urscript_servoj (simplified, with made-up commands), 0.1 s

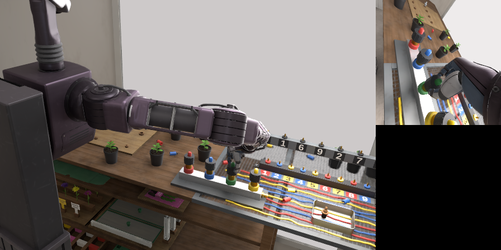R joints 96 75 -124 84 134 -42 -70, 455 -372 116, -1 -1 -100, 61 79 -1, 20, tips 13 17 104, 12 62 105, 5 38 53, -8 36 47, -18 35 43. Torso joints 761. Base. Camera -481 -747 773, 76 46 -45, 54 -84 5
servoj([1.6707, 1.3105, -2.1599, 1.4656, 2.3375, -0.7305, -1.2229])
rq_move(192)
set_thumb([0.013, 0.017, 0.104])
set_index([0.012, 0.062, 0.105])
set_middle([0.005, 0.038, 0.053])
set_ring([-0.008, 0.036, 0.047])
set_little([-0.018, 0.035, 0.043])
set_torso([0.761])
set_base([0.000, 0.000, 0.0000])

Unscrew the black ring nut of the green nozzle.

servoj([1.5351, 1.1807, -2.0095, 1.2151, 2.4511, -1.1039, -1.6944])
rq_move(239)
set_thumb([0.012, 0.022, 0.103])
set_index([0.013, 0.054, 0.104])
set_ring([-0.009, 0.036, 0.048])
set_little([-0.018, 0.034, 0.043])
set_base([0.000, 0.000, -0.0006])
